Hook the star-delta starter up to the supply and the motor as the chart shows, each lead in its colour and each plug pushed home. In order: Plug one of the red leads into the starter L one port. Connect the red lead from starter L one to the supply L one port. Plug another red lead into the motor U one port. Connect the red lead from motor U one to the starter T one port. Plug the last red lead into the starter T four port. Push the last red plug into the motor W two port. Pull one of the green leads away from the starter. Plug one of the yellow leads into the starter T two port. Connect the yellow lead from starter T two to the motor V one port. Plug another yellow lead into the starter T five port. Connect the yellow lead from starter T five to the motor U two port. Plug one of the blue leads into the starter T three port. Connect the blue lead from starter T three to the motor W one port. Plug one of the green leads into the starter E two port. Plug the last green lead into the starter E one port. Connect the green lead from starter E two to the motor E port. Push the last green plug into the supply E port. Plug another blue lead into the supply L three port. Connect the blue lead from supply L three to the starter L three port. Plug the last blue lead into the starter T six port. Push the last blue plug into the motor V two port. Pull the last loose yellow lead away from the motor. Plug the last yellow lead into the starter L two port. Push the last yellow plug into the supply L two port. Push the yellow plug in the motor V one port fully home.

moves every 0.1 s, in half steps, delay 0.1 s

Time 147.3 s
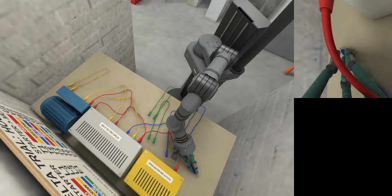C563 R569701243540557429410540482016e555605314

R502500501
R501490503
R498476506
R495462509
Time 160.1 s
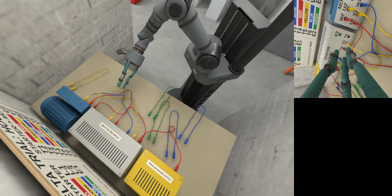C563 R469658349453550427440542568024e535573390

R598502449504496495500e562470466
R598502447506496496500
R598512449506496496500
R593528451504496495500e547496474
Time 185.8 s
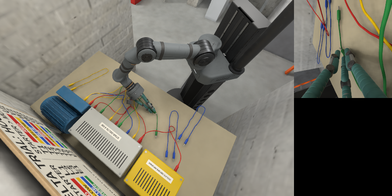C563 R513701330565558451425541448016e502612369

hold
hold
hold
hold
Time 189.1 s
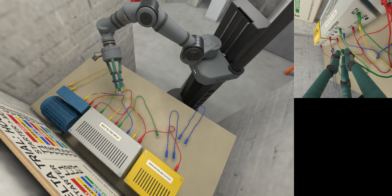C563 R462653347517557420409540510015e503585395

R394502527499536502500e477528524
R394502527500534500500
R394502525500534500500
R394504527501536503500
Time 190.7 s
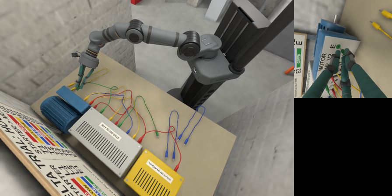C563 R400674358455557431443541571015e489613401

hold
hold
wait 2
R496500494
R491500489
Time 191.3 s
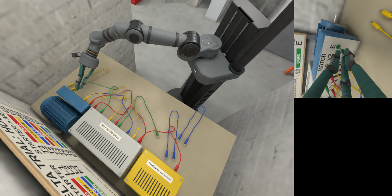C563 R400674358455557431443541571015e489613400

R490500486
R491500489
hold
hold
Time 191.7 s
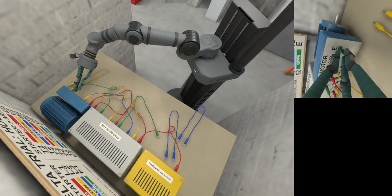C563 R398673355455557431443540571015e488614400

hold
R497502497497500501500
R498502495494500504500
R496500494494500506500e505516498
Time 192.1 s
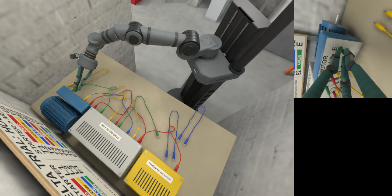C563 R398674355454555430442541570015e488615400

R496498492494500506500
R494498492494500504500
R494498492492500506500
R496496492492500506500
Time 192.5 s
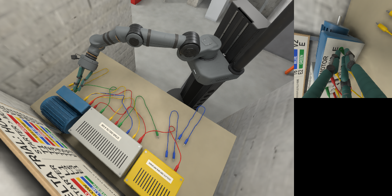C563 R397674354452550428441542569015e488618400

R496496492492500506500
R495496490494500506500
R494498487492500506500
R492498480494500506500
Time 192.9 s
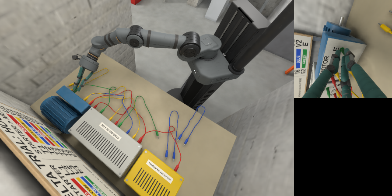C563 R397674354451546426440543567015e489620400

R490498473
R490496473
R494498479
R499498491
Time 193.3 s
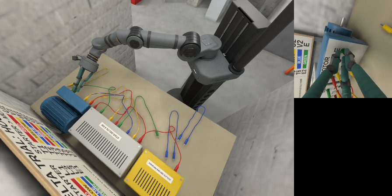C563 R396673353450544426439543567015e488621400

R500498500
R502498501
hold
hold
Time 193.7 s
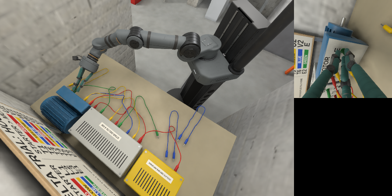C563 R396674353449543425439543566015e489621400

R501498498498498499514
R500498500498498499509
hold
hold
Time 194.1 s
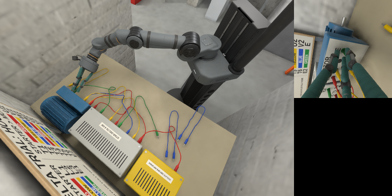C563 R396673353450543425439544566024e488622400

R501498503500500500506
R507488511
R515474518
R529458520502498501500
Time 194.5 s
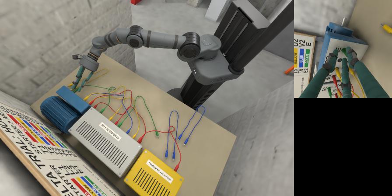C563 R397672355450543425439544566030e489620401

R542452519502494501500
R564450511503486499500
R580454500503480497500e534444499
R592470478503478499500
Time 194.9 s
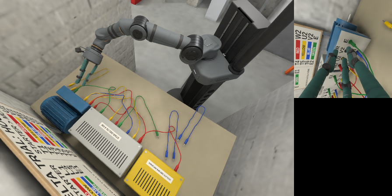C563 R411660358456544422434543561030e496605401

R597488457504478499500
R595498446505480498500
R595500444503478497500
R596500446503478499500
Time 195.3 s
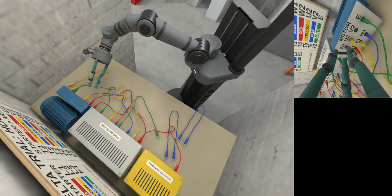C563 R432658348468547418426541553030e506596395

R596500446503478499500
R597502444503478497500
R595502446505478498500
R595500446504478499500
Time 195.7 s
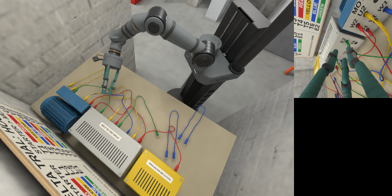C563 R452658336480549415419540542030e515589388

R594500447503478499500
R596502446503478497500e539480465
R594502447505480498500e542480464
R595500446504480499500e542476464
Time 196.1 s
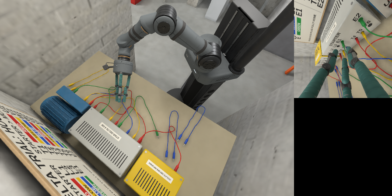C563 R473658325493551415414540531030e524584380

R594500447503480499500e537482466
R593500449503480497500
R593500449505478498500
R591506449504478499500
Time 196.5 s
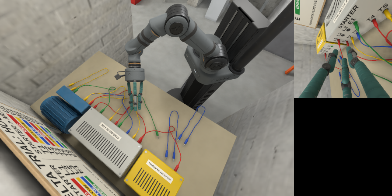C563 R491658315504553416411540521030e531580374

R591514449503478499500
R587530456503478499500
R579546459504478499500
R566560468504480499500
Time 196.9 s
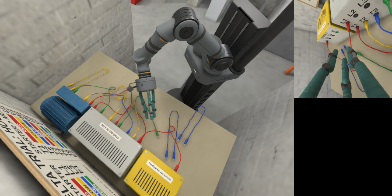C563 R511663305517556419408539507030e537578367

R553564476504482499500
R535554484503488499500
R522538491503492499500
R510520497
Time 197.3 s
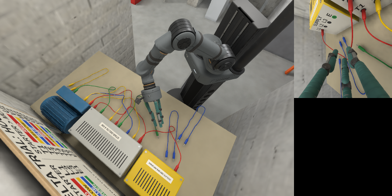C563 R521677299528557423408540497030e535586360

R503508499
hold
hold
R489502513500502500500
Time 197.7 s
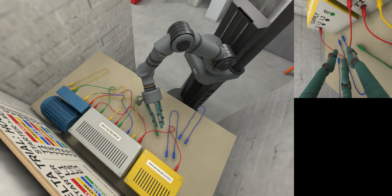C563 R522678299528558423408540497030e535587360

R478512526500504500500e492514518
R471534530500506500500
R475554523500506500500
R486566510
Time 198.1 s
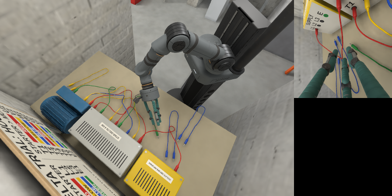C563 R517685305525558422408540500030e531593364

R499570496
R508552477
R512530464
R514518458
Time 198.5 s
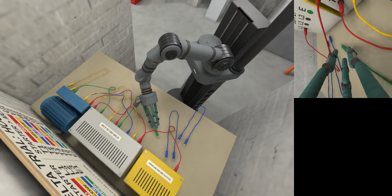C563 R517695302525557422408540500030e527601363

R513516462
R508518475
R503522491500500500493
R501516498
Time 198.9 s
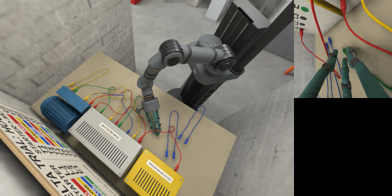C563 R520700295525558422408540500030e529604357

R500508500
R499506497500502500473
hold
hold
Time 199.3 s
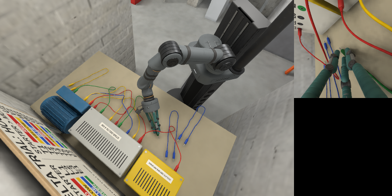C563 R519701295525557422408540501017e528606357

hold
hold
hold
hold
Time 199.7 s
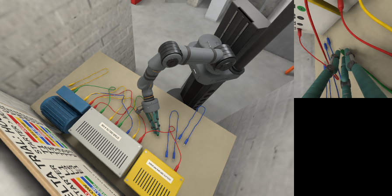C563 R519701295525557422408540501016e528606357

hold
R497498508
R495494521
R490486535
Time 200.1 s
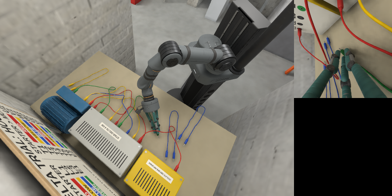C563 R519701297525557422408540501015e528606358

R489482545
R487474551
R488464549e503472535
R489462545
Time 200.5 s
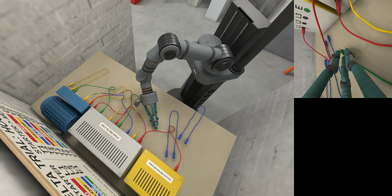C563 R517696306524557422408540501015e526602364

R493468533
R493480521
hold
hold
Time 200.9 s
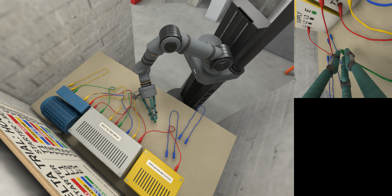C563 R515690312525557422408540501015e527597369

hold
R500500500
R501492498500502500500
R500478494500508500500
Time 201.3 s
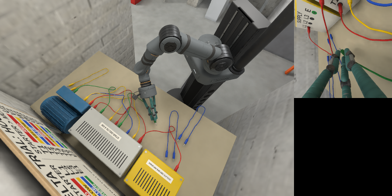C563 R515690312525557422408540501015e527597369

R498460489500516500500
R499442483500524500500
R499430478500530500500
R498422474500532500500
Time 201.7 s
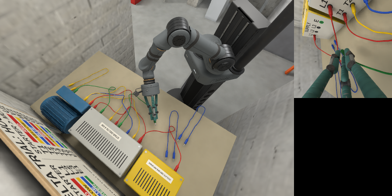C563 R515680309513558419410540515015e534589369

R499426466498532499500
R502438456498534499500
R505456442500534500500
R509472431500534500500
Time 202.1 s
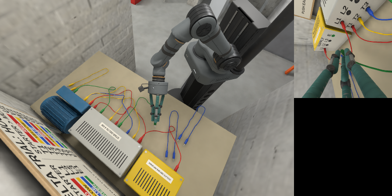C563 R515665301491557418416540537015e551574365

R513488424500536500500e566484449
R514502420499536502500e557490439
R512520426500536500500e543504434
R508540439500534500500e531522434
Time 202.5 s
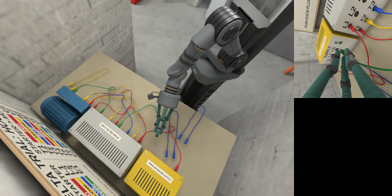C563 R518664282468557424431541560015e568570351

R505546453501528503500e517530436
R499542466501522503500e510530446
R494530475500514500500e498524461
R491520476500506500500e488516468
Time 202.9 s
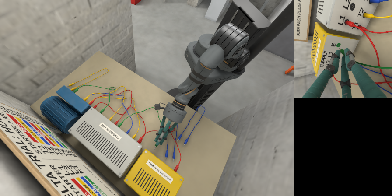C563 R518672274456557431442541571015e570576339

R489510482
hold
R498502499
hold
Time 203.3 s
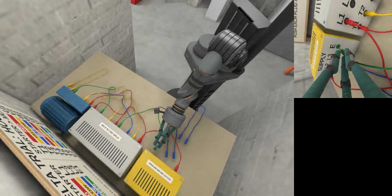C563 R517674272455557431443541571015e568577337

hold
hold
hold
hold
R497500497500504500500
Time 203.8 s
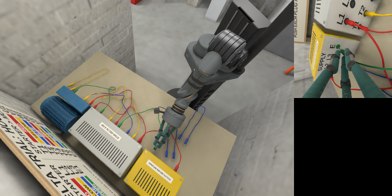C563 R517674272455557431443541571015e568577337

R496500492500506500500e502498488
R495500490e498498489
R491500489500502500500e493502489
R491500490500502500500
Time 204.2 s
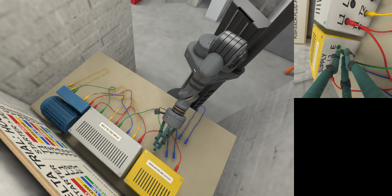C563 R515674270453557432445541573015e568577335

R492500491
hold
hold
R499500497
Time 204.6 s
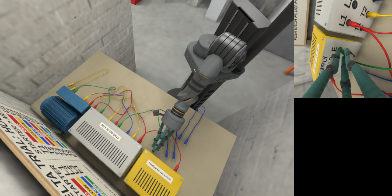C563 R514674269453557433445541573015e567578334

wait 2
R494500492497500503500
R490500486494500504500
R486500480494500504500
R484498478
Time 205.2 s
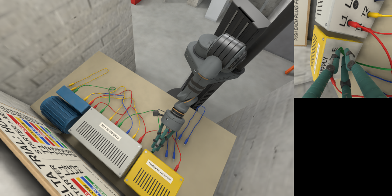C563 R514674268452555432445541573015e567579333

R484498480497500503500
R488500485
R496498494
R501498503
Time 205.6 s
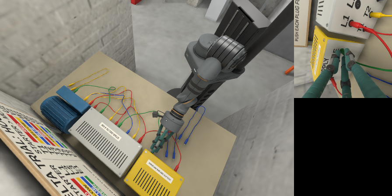C563 R513674267451555432445541572015e567580332

hold
hold
R501498503
hold
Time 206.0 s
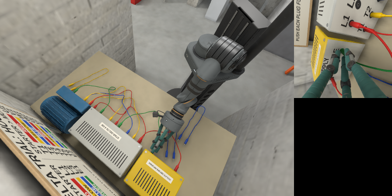C563 R513674267451553431444542572015e567580333

R501498503500500500515
R501498503500500500508
R501500503
hold
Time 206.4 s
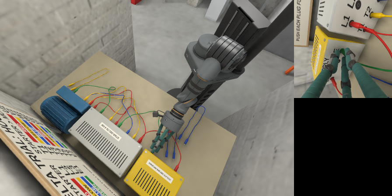C563 R513673267451553431444542572024e567580333

R505494504500500500506
R510478514e505474510
R518468521500496500500e506466519
R528466524500490500500e509462529
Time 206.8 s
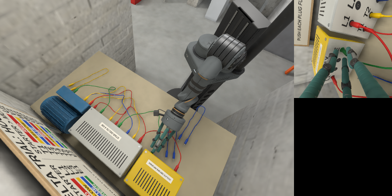C563 R514671268451553431444542572030e567577334

R538466526500480500500
R545470524503470499500
R547478510503466497500
R551490488503464497500
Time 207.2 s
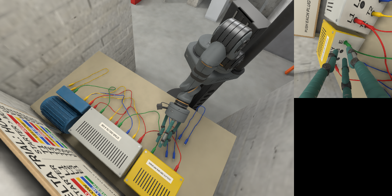C563 R522664274461554426435541564030e568569341

R548508472503462499500
R539524471503464499500
R529530478503470499500
R519528487501478498500
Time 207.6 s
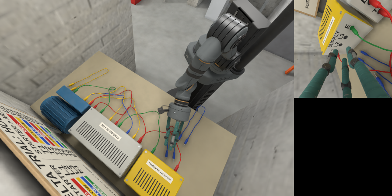C563 R532665270482556419421540546030e563569342

R513518494501486498500
R505508498
hold
hold
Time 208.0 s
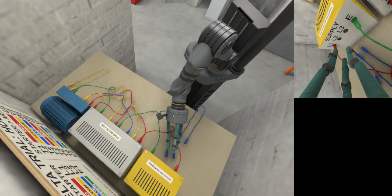C563 R535669268491557419416540537030e558572340

hold
R498516499
R497536497
R496558494
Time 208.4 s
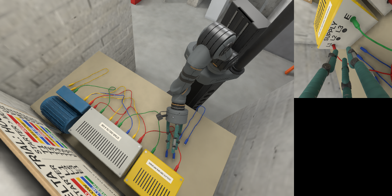C563 R534673268491557419416540537030e556575338

R496572494
R496578494
R496578494499500502500
R496570492
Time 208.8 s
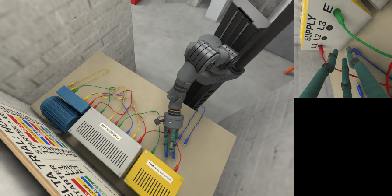C563 R534688266492557418416540537030e550585333

R497558490
R499544491
R499532496500502500494
R501518498
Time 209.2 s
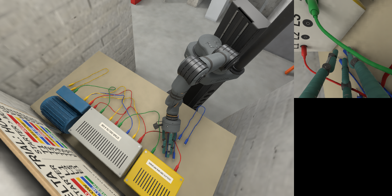C563 R533700264491557418416540537029e546600329

R500508500
hold
R496506499503500499476
hold
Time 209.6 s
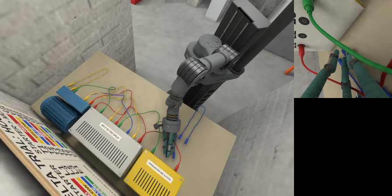C563 R534700264492556418416541536023e546601328

hold
hold
hold
hold
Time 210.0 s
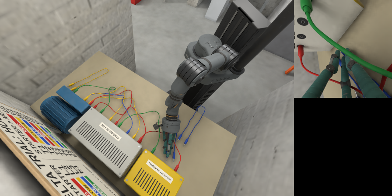C563 R533701264492557418416541537016e545601328

R499502502
R503494516
R505484534
R507466547
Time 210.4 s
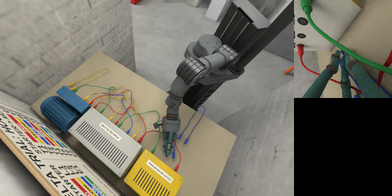C563 R534699268491557418416540537016e545598331

R510458550
R509458541
R507466530
R503480516
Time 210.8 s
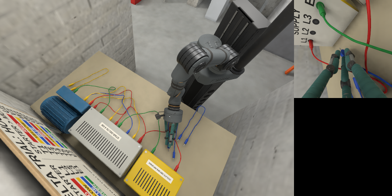C563 R536691277491557419416540537016e545590338

R501494504498500499500
hold
hold
hold
